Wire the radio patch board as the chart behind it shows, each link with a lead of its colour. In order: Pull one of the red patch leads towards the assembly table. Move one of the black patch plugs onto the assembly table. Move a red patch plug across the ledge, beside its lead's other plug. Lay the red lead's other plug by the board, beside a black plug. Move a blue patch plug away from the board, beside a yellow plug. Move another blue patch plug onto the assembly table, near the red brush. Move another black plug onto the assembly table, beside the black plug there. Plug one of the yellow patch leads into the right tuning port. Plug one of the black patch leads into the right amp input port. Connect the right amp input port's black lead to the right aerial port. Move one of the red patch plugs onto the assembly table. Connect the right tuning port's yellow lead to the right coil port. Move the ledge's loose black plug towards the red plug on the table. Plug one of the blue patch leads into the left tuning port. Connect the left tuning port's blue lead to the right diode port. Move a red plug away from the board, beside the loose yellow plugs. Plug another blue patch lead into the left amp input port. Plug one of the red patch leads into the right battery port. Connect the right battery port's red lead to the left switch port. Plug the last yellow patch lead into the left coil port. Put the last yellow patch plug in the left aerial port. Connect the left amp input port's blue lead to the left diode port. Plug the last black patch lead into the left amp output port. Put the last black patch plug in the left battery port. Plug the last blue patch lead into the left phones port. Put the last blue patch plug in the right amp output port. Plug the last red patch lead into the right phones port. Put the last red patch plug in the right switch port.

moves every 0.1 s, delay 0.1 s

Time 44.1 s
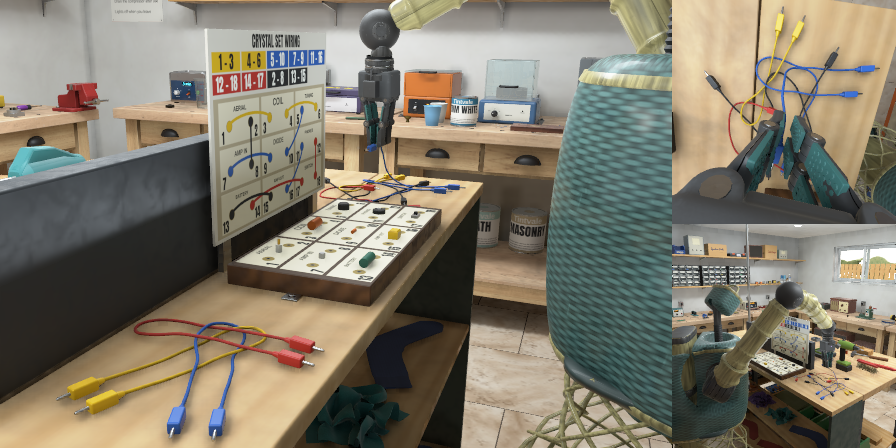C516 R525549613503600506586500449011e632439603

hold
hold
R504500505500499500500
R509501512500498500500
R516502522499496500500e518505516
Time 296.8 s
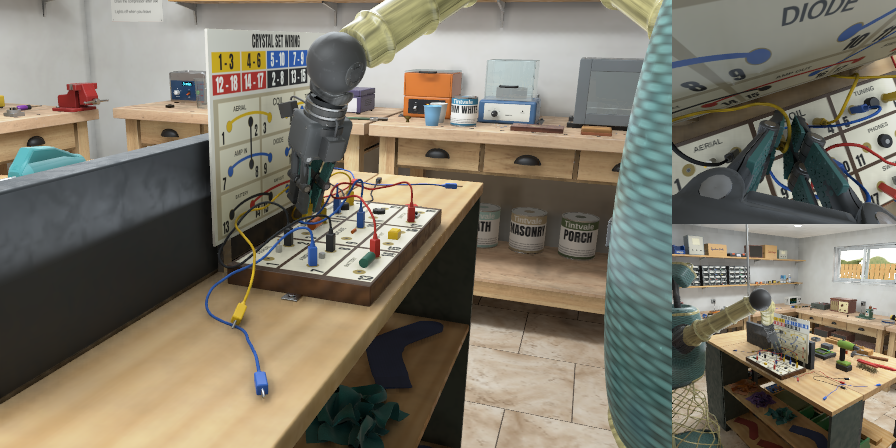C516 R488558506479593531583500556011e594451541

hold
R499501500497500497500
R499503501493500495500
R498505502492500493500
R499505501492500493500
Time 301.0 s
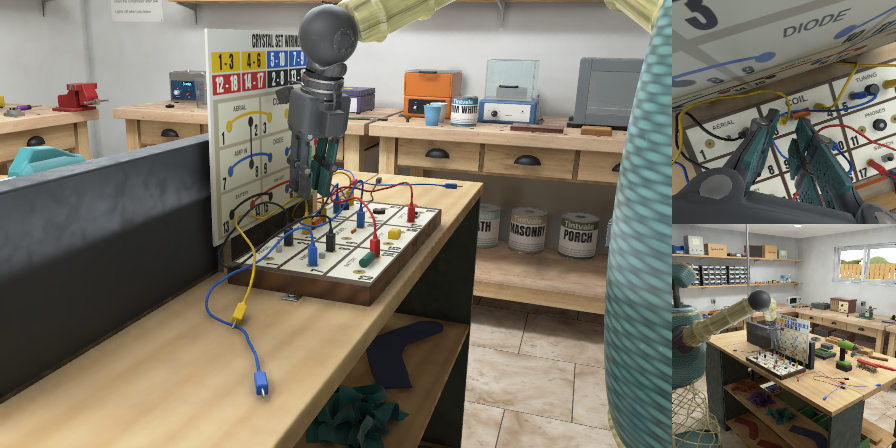C516 R491550502489598516583500556024e599451542

R505474492497500498500
R502484497498500498500
R500493499
hold
hold
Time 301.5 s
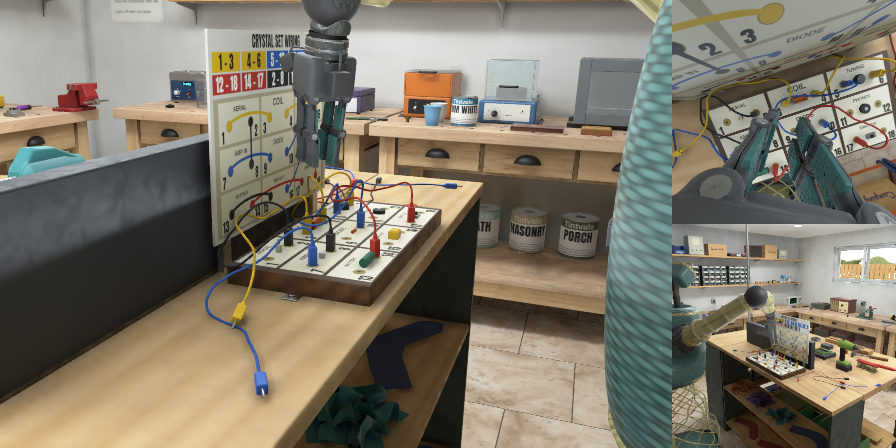C516 R494538498492599512582500557024e602446540

hold
R499496497500501500500e500501501
R497491492500503500500
R494488484500506500500
R491487476500508500500
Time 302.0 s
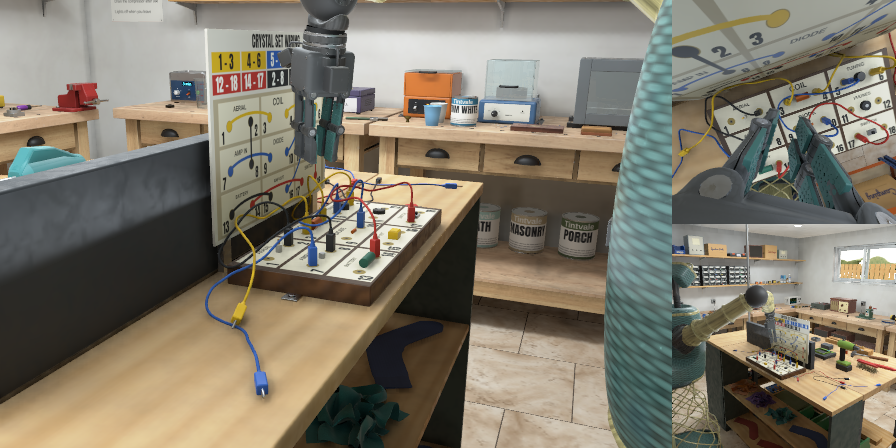C516 R493536496492599512584500554024e602446540

R487491466500510500500e476487483
R484497460500512500500e468488480
R483507455499513500500e462489476
R483512453499513500500e459490474
R483515451499512500500e458492472
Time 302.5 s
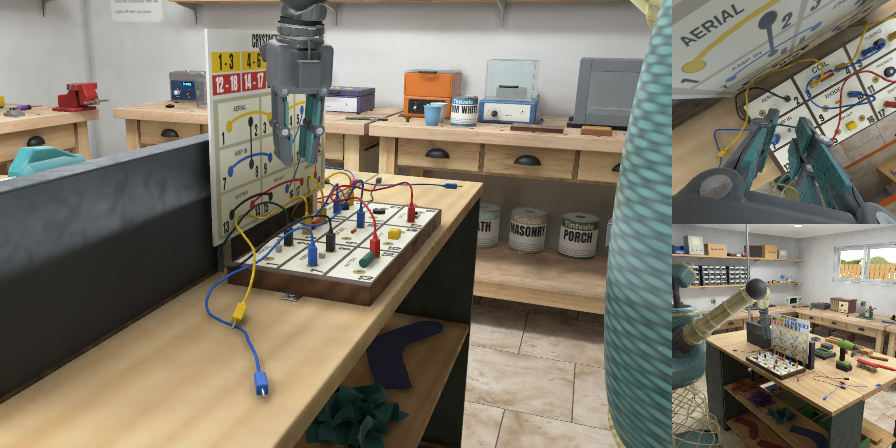C516 R485535476495599513594500535024e587439530

R482515451500512500500e457494470
R482515452500512500500e459496469
R482516453499513500500e460498468
R485519458499513500500e463500470
R487523464499512501500e467504473
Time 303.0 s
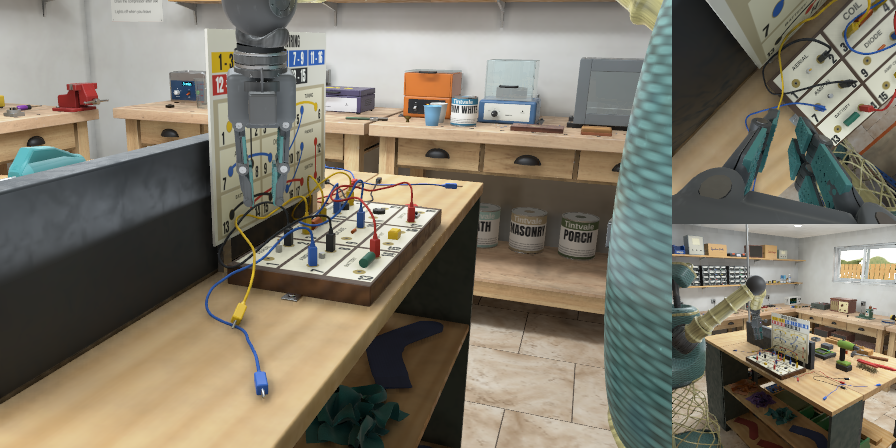C516 R476543450499599513599499512024e565436512

R490530472499512501500e470508478
R493534479499512500500e473511482
R495533487499511500500e478511487
R497531492500509501500e482511491
R499522495500507501500
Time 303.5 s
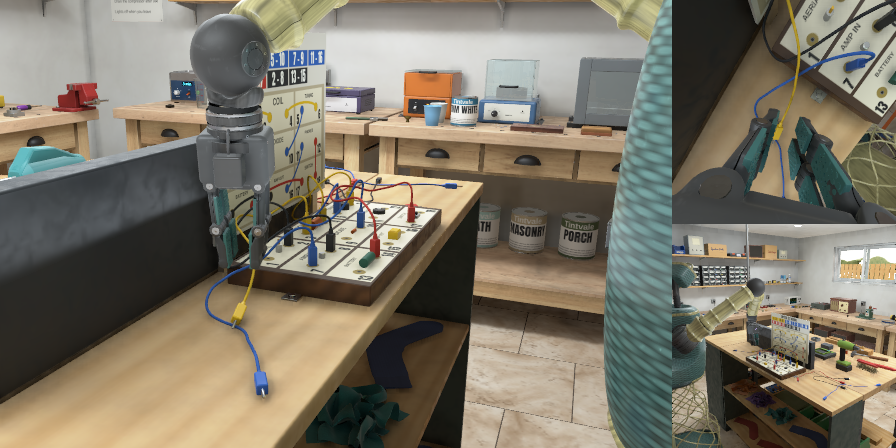C516 R472560438502599512600499490024e549440500

R500514497
R500506499500502500500
hold
hold
hold
hold
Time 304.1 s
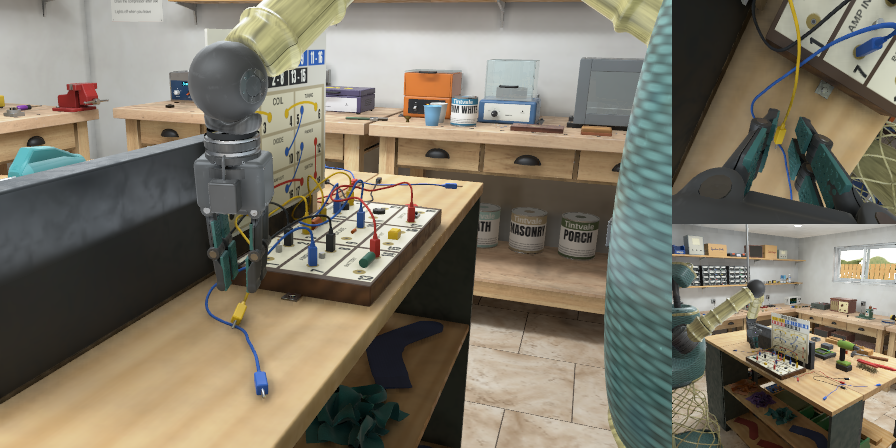C516 R472565437502599512599500485024e545442498

R500504500
R500509500
R500516501e494509502
R500520502e493511502
R500518502e494509501
R500512501
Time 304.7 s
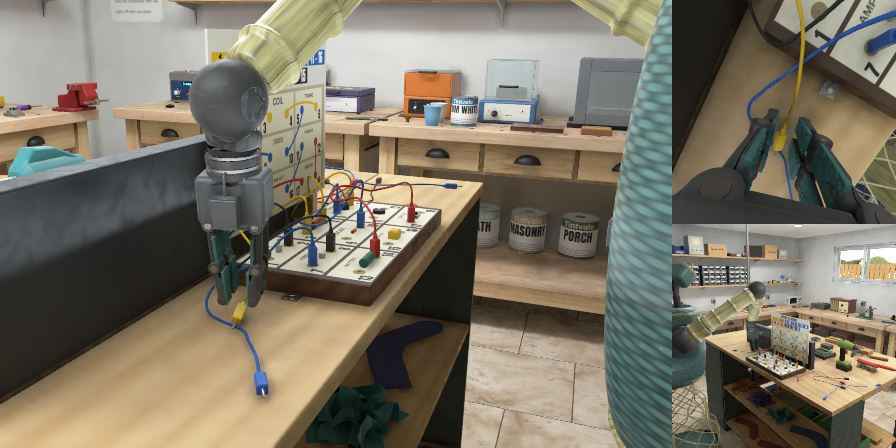C516 R472571438502599512599500485024e543445498

hold
R500501500
R500500500500500500476
hold
hold
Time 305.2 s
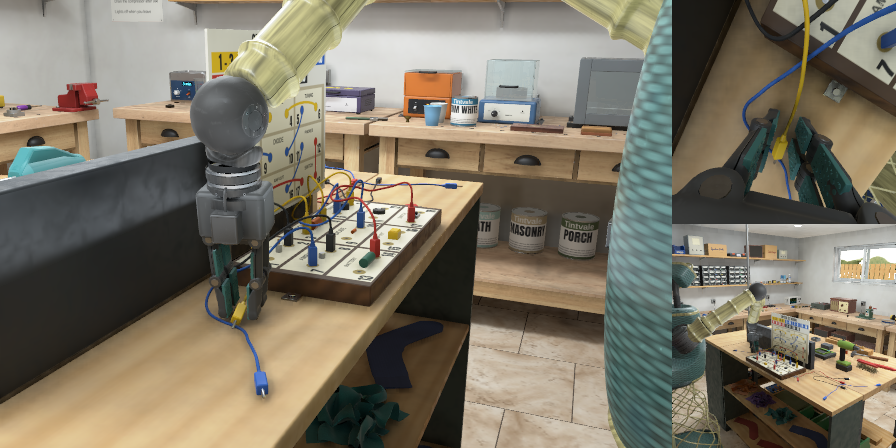C516 R472575438502599512599500485013e541447498

hold
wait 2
R500495500500499500500
R501490500500498500500
R502486501501493500500
R503485501502487500500e508493503
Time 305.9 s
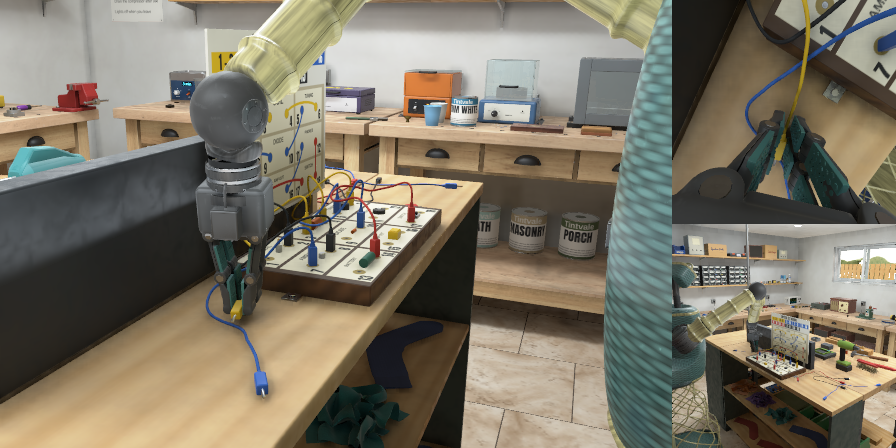C516 R472573438502599512599500486011e542446498

R504488502504480500500e507495504
R505492503505474500500e506495504
R505494503505472501500e507494503
R505494503505471501500e509494504
R506495503505470502500e510494506
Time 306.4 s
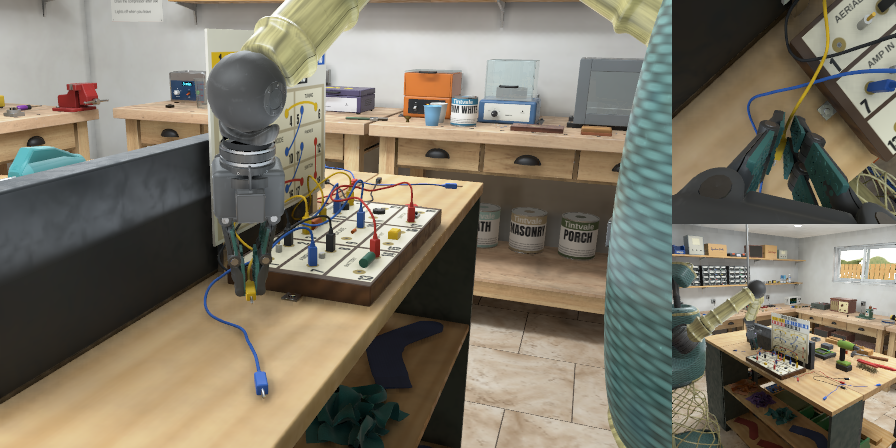C516 R474567439495598518597500525011e546442500

R505495503504470503500e512494508
R505495503504470503500e513495510
R506495502504471503500e514497512
R506495502503471504500e516497514
R506496503503470504506e518499517
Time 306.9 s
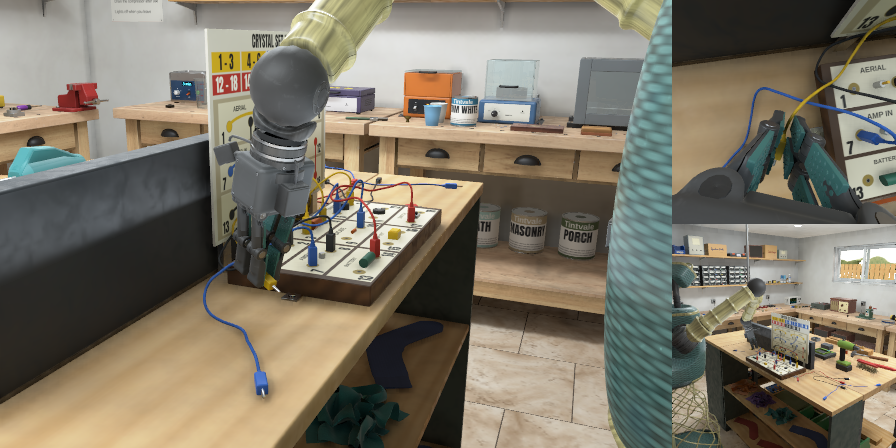C516 R477564441479596519569500572011e553440505

R506497503503470504500e519501519
R507499503502471505500e520504521
R507500502501471505500e521506524
R507501502501470505500e522508525
R507501502500470505500e523510526
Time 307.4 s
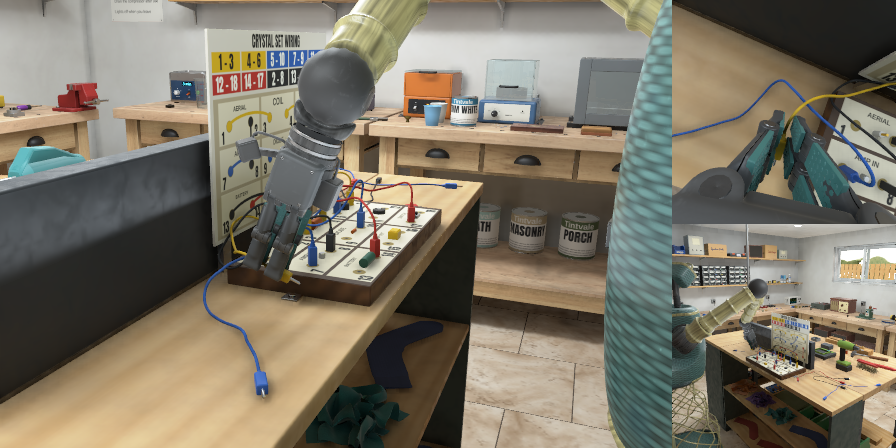C516 R480563442463593508521500598011e563440515

R508501502499470505500e525511526
R508501503499470505500e525511525
R508502502499471505500e523512523
R507501502498472505500e522512521
R507501502497473504500e521513520
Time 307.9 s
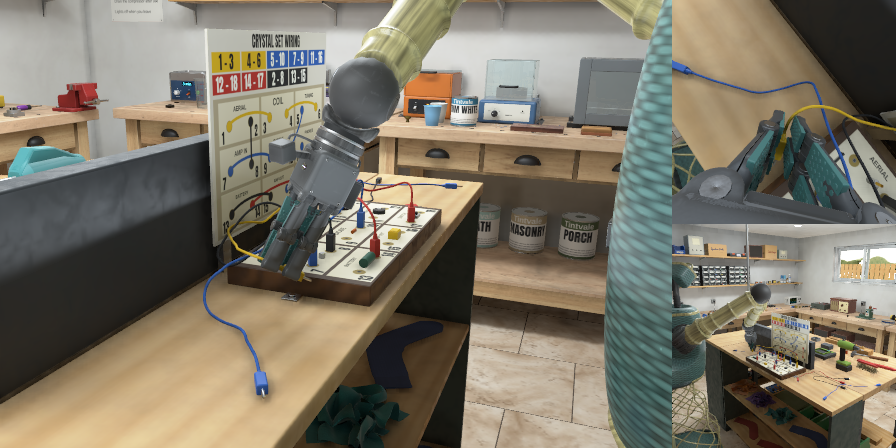C516 R484564444457589484466500594011e575446528

R507503502497476504500e518517520
R507506503498480503500e514523521
R507508504499486502500e510520516
R506507505500493501500e508513511
R506502505501498499500e506504505
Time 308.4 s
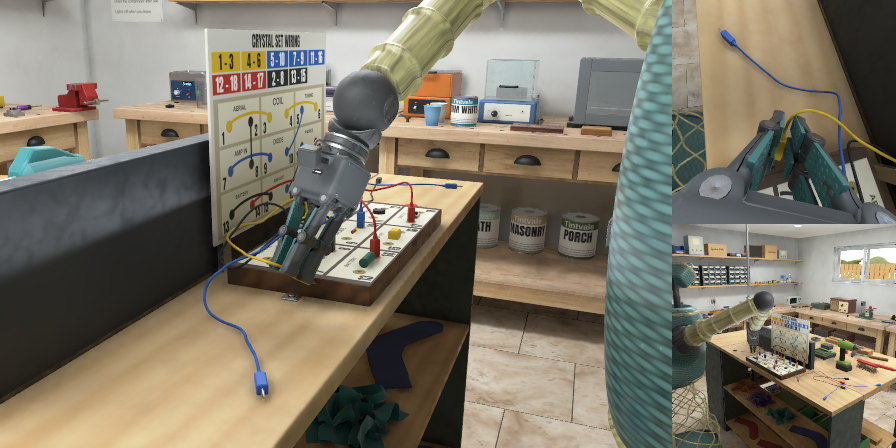C516 R488566446462585464432500573011e584455539

R507496505503499497500
R508493507504500496500
R509492509505500495500
R509493510506500494500
R508494509506500494500
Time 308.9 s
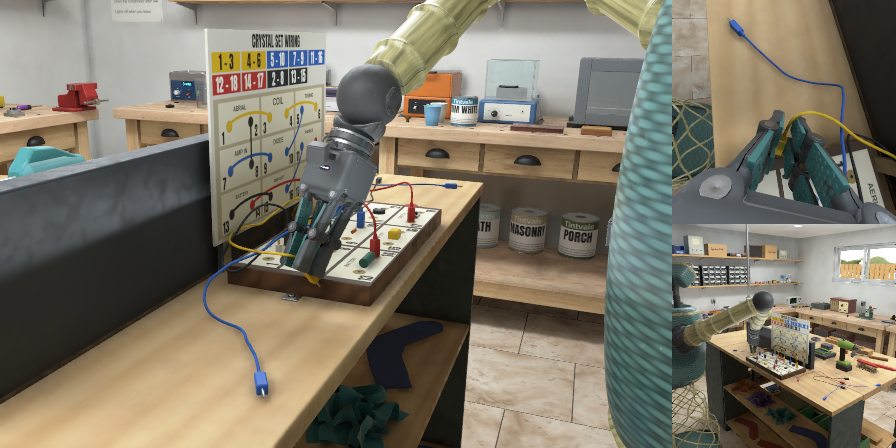C516 R492565448466588466430500572012e587454540

R507495507506500495500
R506496506505500496500
R503492504
R500486502501501498490
R498475501501505499500e510488496
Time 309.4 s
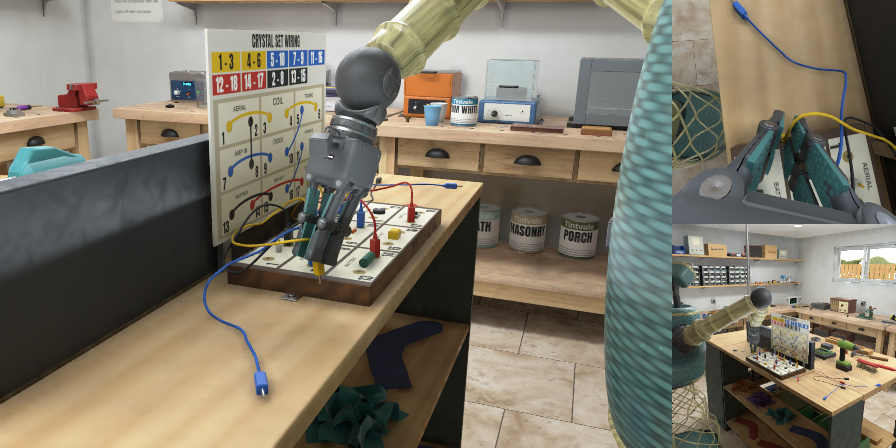C516 R495561452472592473431500572012e589449537

R497464501501510500500e515480492
R496454502500515500500e519471487
R495449505500519500500e521465483
R491453509500521500500e519467481
R486459514500521500500e514471480
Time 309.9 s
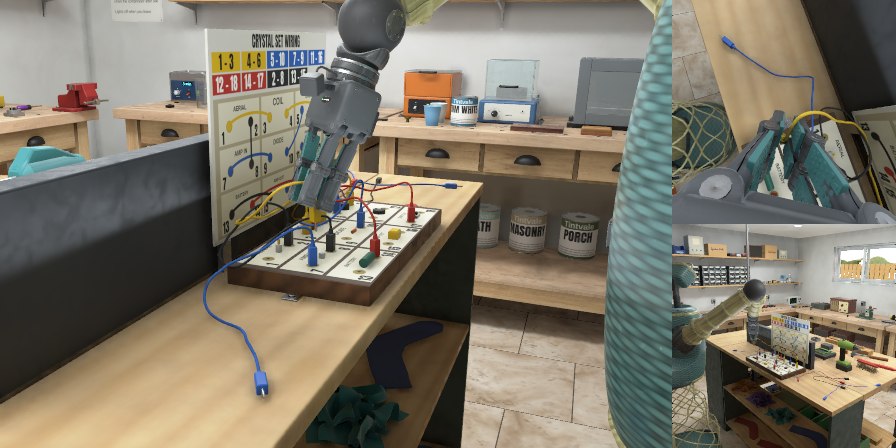C516 R493542453468593480447500585011e597437532

R478474523500521500500e504479483
R471488532500521500500e494486485
R471502532500522500500e486489484
R475513527501522500500e480488481
R484524518501521500500
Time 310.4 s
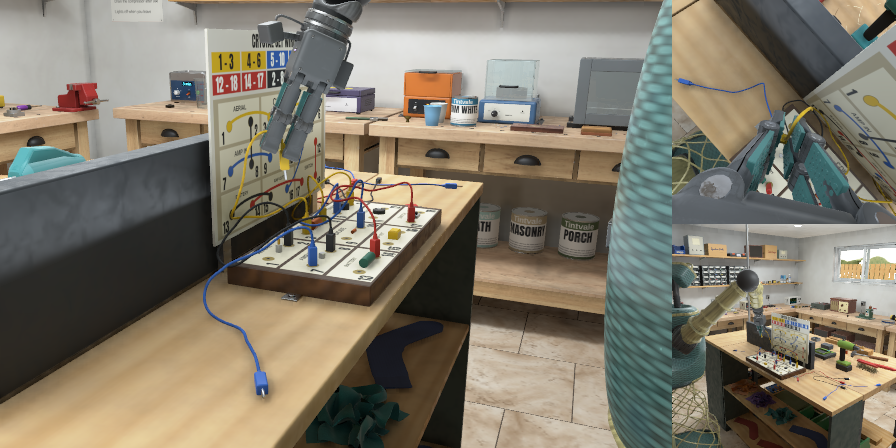C516 R481530466463593493484501599011e598427524

R491534510501521500500
R495539505501521501500e467485466
R497540503501521500500e464488465
R498536502500517500500e467493470
R499531502500513500500e471498477
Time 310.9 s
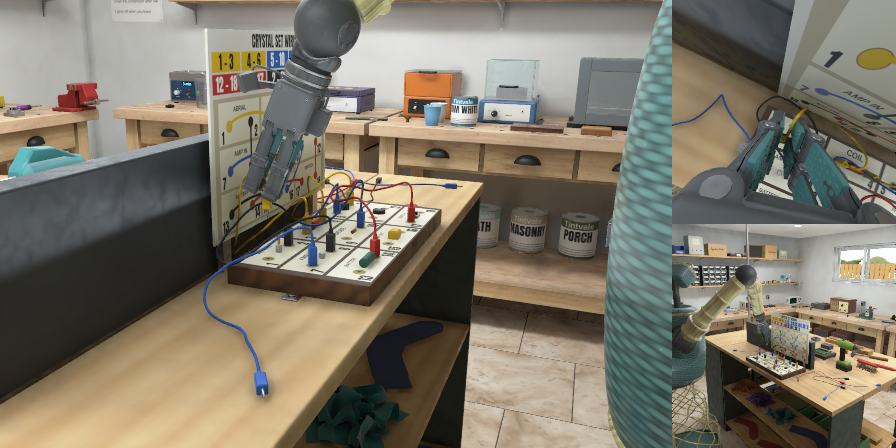C516 R476547472464593508524500597011e582420509

R500522501500507500500e481501487
R501513501e489502493
R500505500e496501498
Re499501500
hold
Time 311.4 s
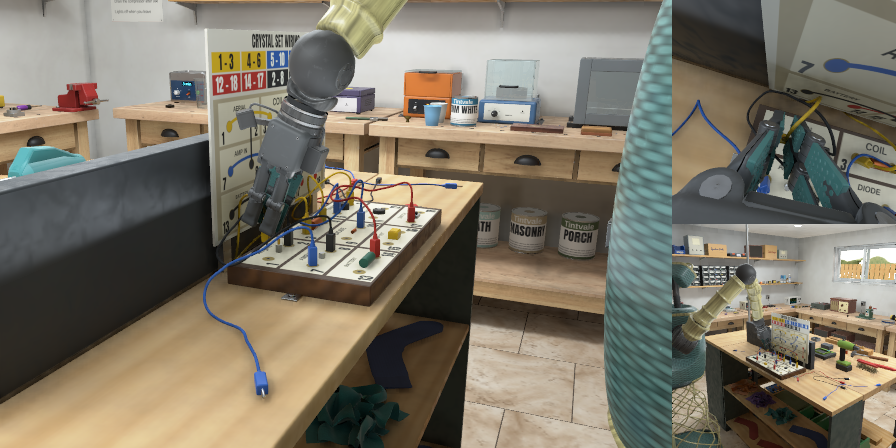C516 R475558473465593513535501594011e573420502

hold
R501502498501501496500
R501505497502501493500
R500506497
R500505498
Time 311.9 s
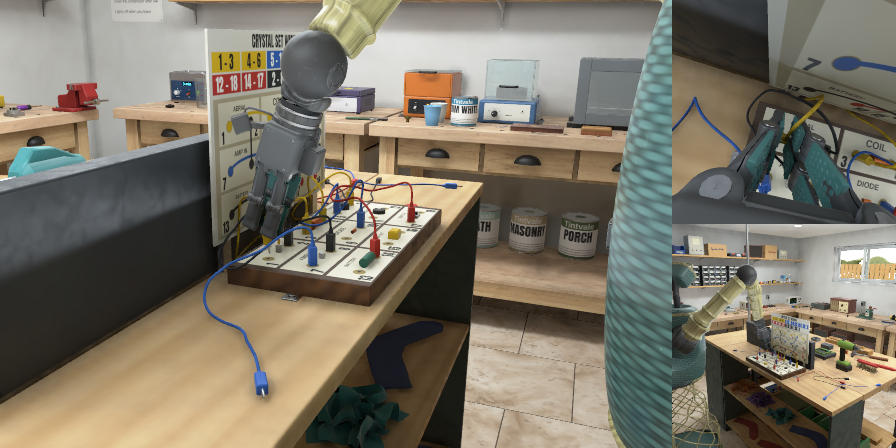C516 R475559472470594515536497593011e571421501

R501504500
R501504500
R500504500
hold
hold
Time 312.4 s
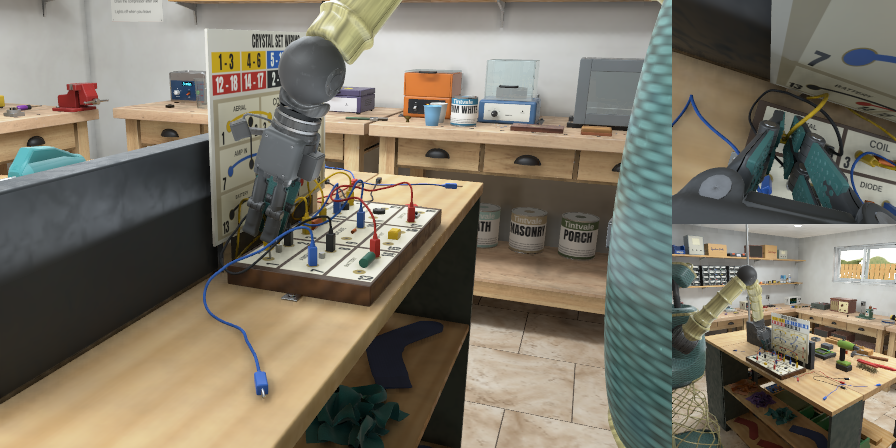C516 R476561472471594515536496593011e570422501

R500500500
R500498500
R500496499
R500495499
R500496500500500499500
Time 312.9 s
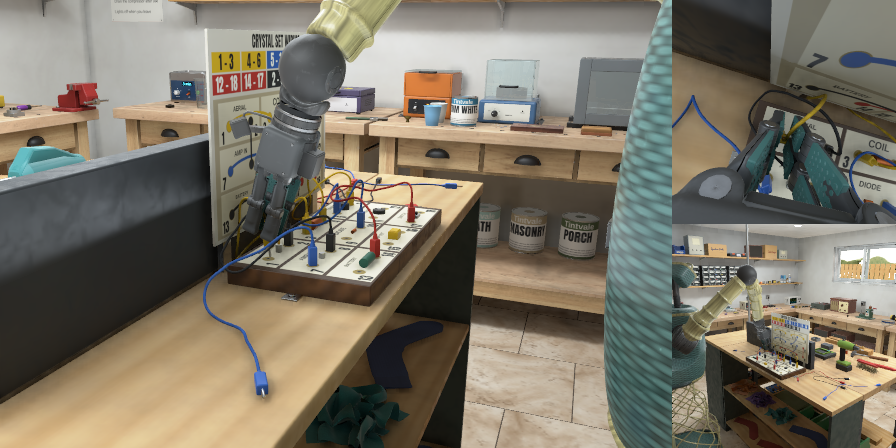C516 R476560472471594515536497593011e570421501

hold
hold
hold
R500500499
R500500499500500501500e500500500
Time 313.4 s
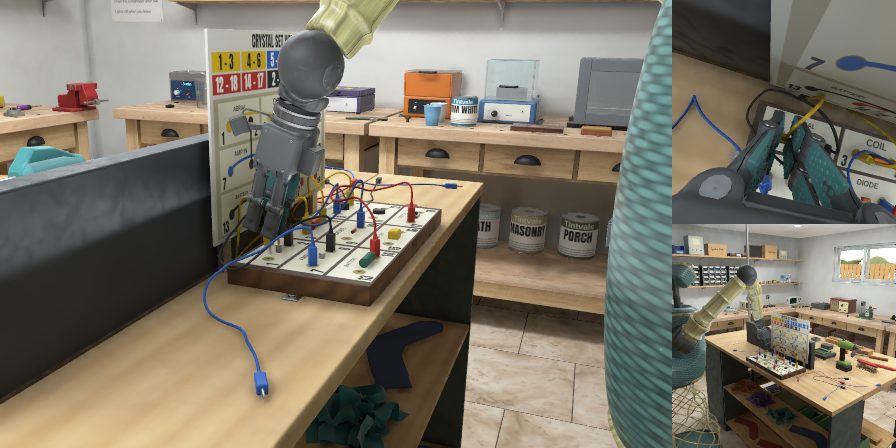C516 R476559472471595515536496593011e571422501

R500501500501500505500e501495494
R501501500502500508500
R502500499502500508500
R502500498502500507500
R501502499
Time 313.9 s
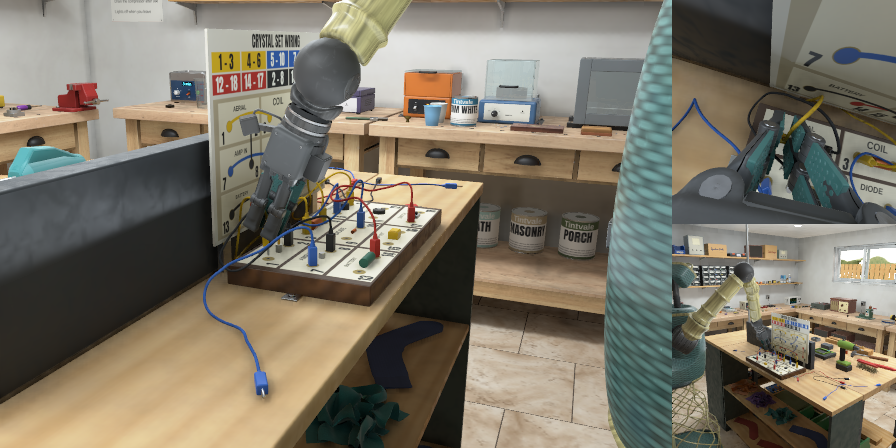C516 R476560472461590517536498593011e571417495

R501503500
R500504500
R500505500
hold
hold
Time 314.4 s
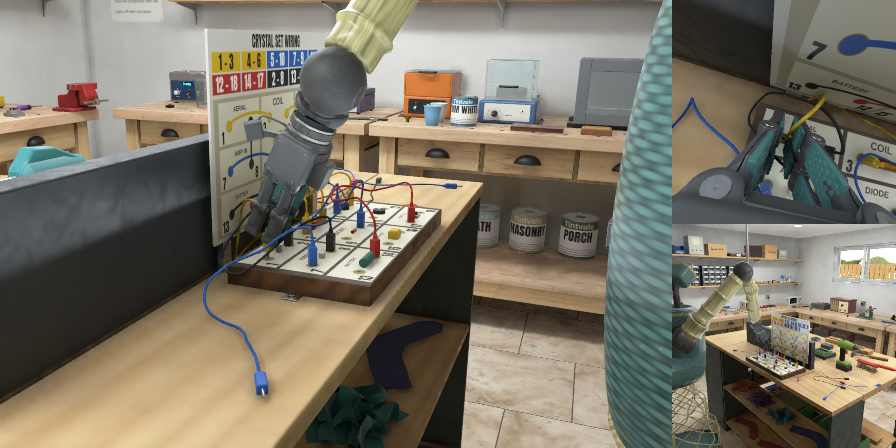C516 R476561472460590517536498593011e570417494

hold
R500502499
R500504499
R499504499
R499504499
hold
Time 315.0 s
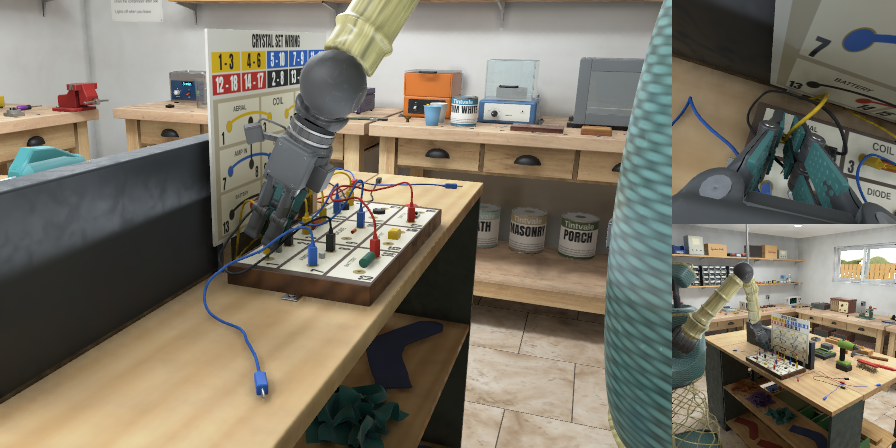C516 R476563472460590518536498593011e569418494

R500501500499500501513
hold
hold
hold
hold
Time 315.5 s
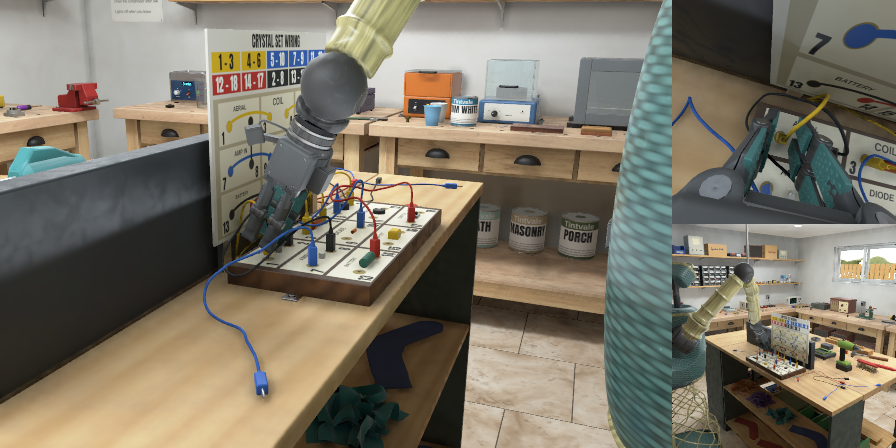C516 R476563472459590517536499593024e569418494

R498500500499499498500
R496500501498499496500
R496501502498500496500
R496501502498500497500e499505507
R498500501498500498500e500503505
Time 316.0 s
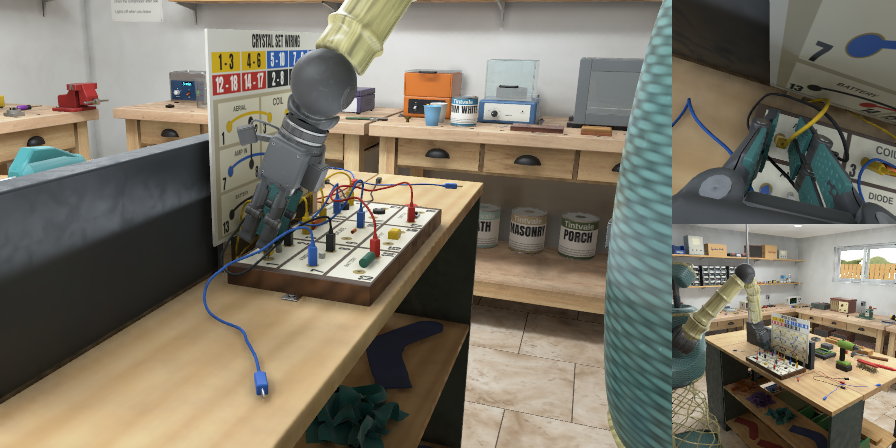C516 R475563473464592514536499593024e568419496

hold
hold
hold
R500500500500500500476
hold
hold
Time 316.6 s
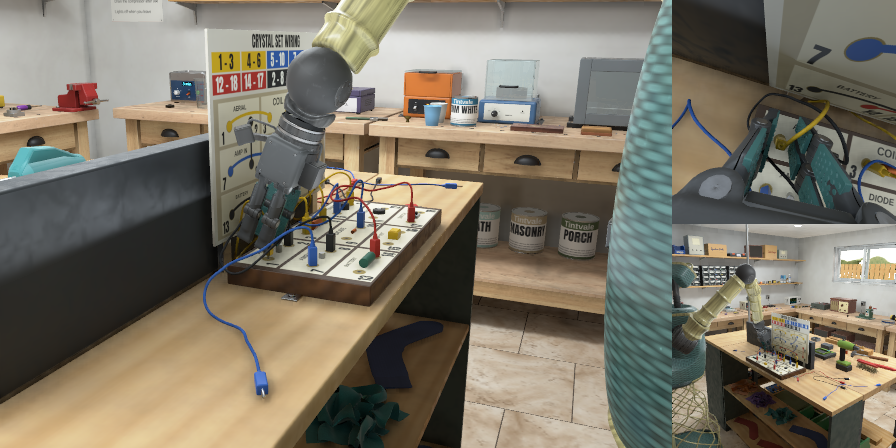C516 R475563473465593513535500594016e568420497

hold
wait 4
R500503500
R499506500
R499509500
R499511500
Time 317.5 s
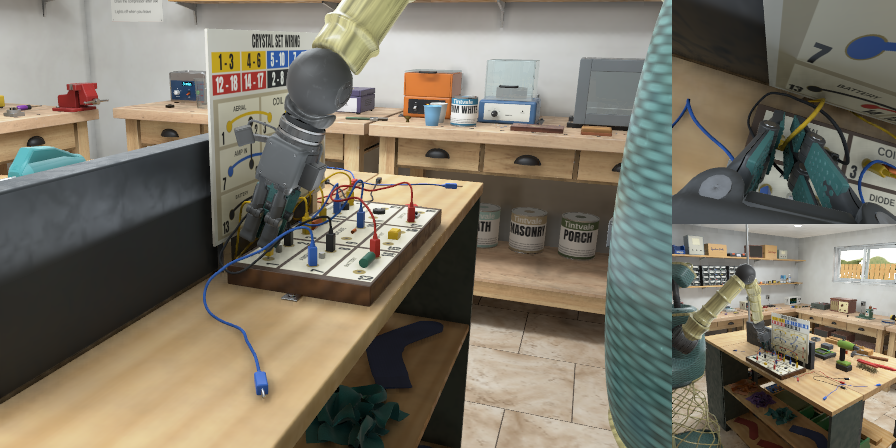C516 R475564473465593513535500594011e568420497

R498512501
R498511501
R498512501
R498511501
R499506500
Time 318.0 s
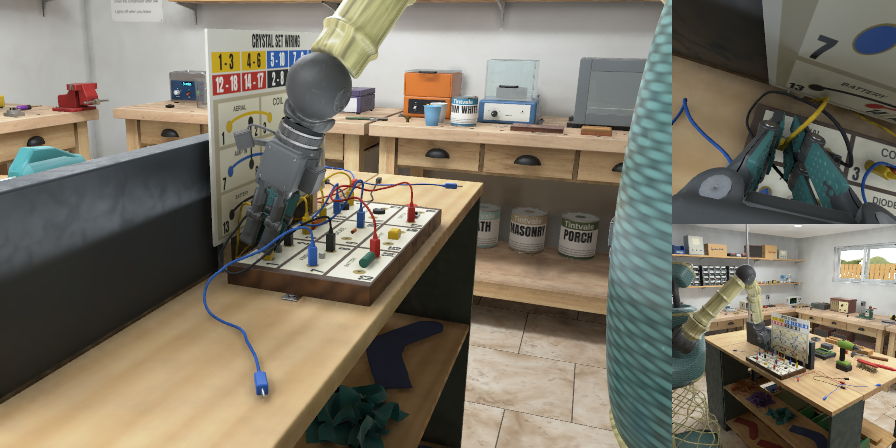C516 R474565473465593513535500594011e567421497

R500501500
R500499500
hold
R500498500
hold
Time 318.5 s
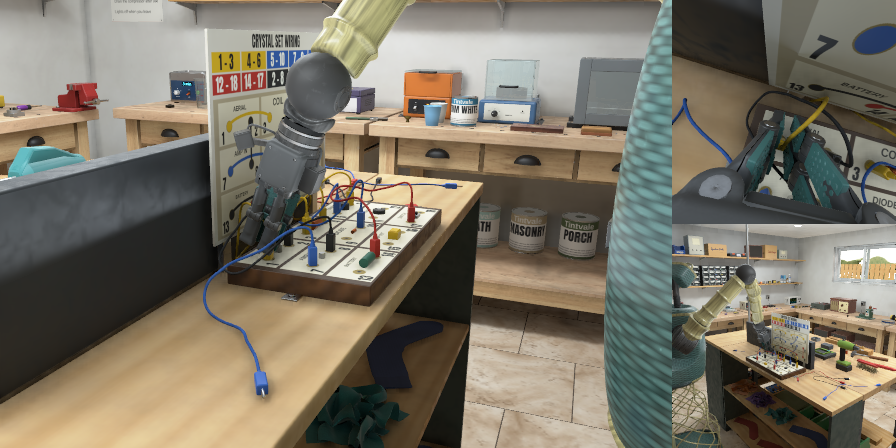C516 R474565473465593513535500594011e567421496

hold
R500498499500500500513
hold
hold
R501500500
R501498500
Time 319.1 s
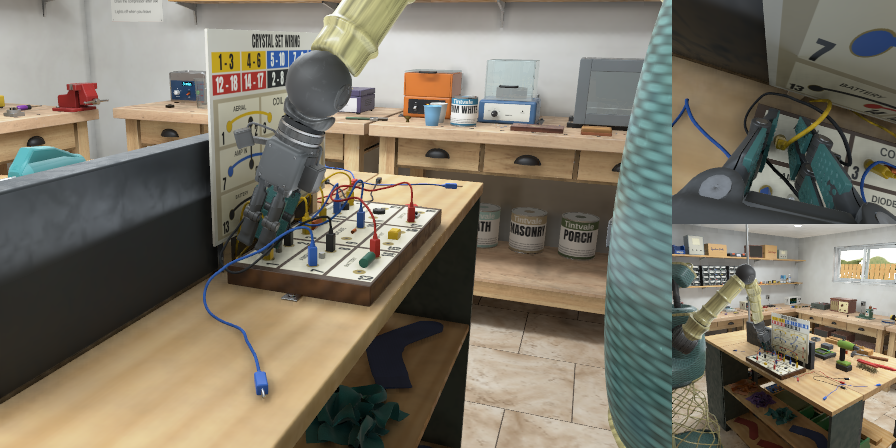C516 R475564473465593513535501594024e567420497

R501494499
R502487499e510496503
R504480498e516493505
R507475498500500499500e521493509
R510473496499500496500e524496515
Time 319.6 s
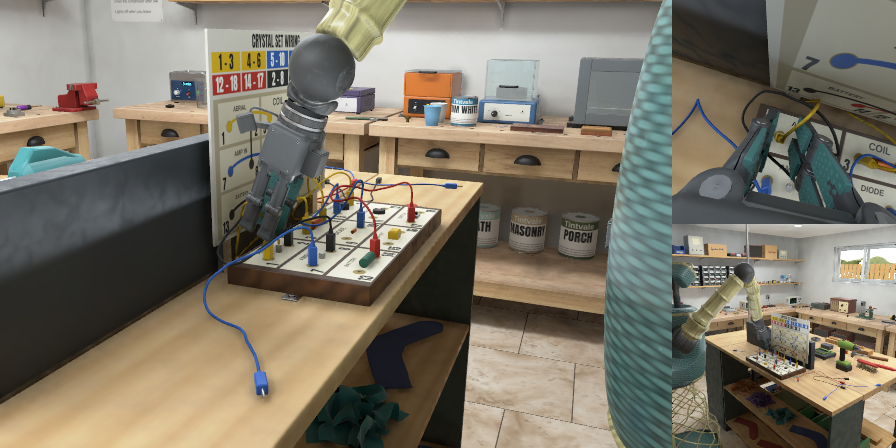C516 R476558472465593513535500594024e572418498

R513469495497500492500e526502523
R515466494495500487500e525508528
R514467495494499486500
R509474496495499488500
R504484497497500492500
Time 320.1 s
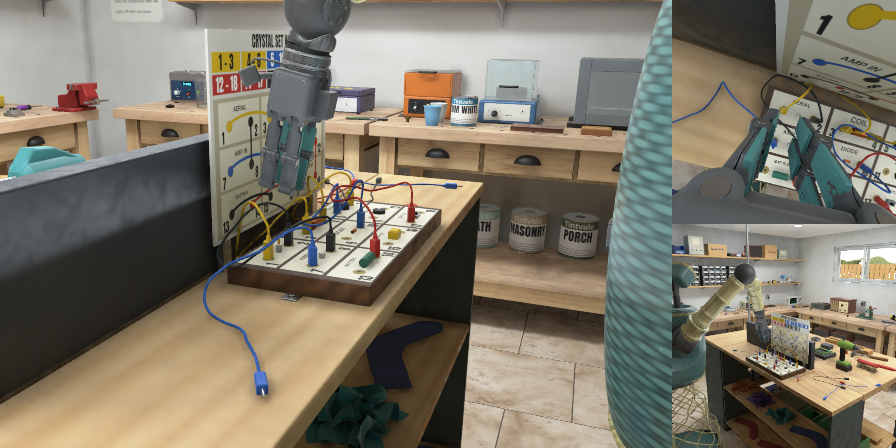C516 R483541470482598506535500594024e584419509

R501494498
hold
hold
hold
hold
